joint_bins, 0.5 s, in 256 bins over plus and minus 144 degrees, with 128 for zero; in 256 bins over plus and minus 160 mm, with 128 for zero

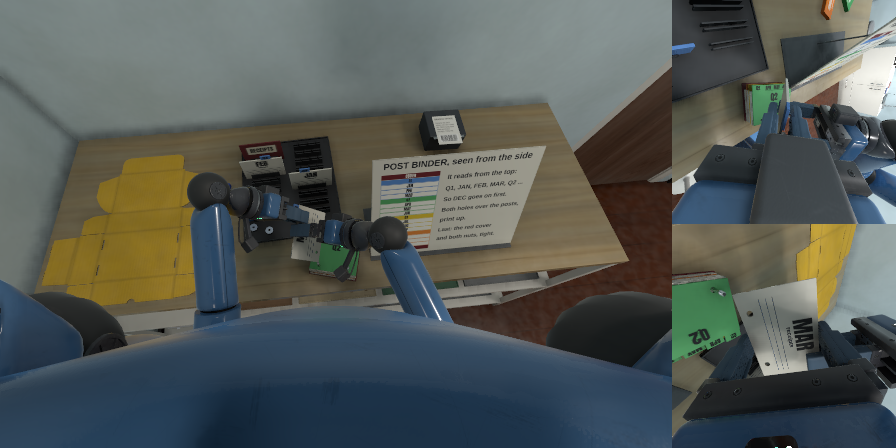R joints -26 -15 120 35 -68 24, 371 62 164, 27 73 -63, -12 67 73, 89. L joints 4 -7 123 45 -105 0, 402 87 196, 12 -67 -73, -26 -73 63, 20. Torso joints 753. Base. Head 0 66. Camera 90 0 855, 41 0 -91, 0 -100 0

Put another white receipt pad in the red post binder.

129 128 127 128 128 129 214 132 130 130 129 123 127 53 128 128 128 128 128 128
